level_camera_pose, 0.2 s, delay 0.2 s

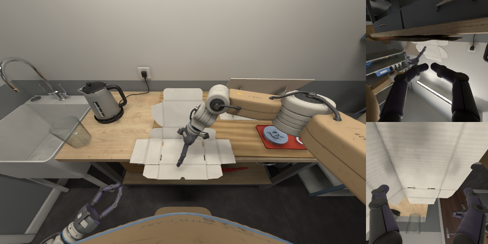R -21 509 296, -42 91 -1, 1 0 -100, 126, tips 0 -87 138, 0 86 139. L -250 535 124, 63 0 78, -78 0 63, 3, tips 0 16 144, 0 -4 144. Base. Head 0 48. Camera 594, 0 75 67, 100 0 0
R495627324458591499501500400126t500500500i500500500 L437634281563500578422500563003t500500500i500500500 B500500500 E500500

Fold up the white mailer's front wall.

Rt500499500 L437634281563500578422500563000t500489495i500514492 E501499
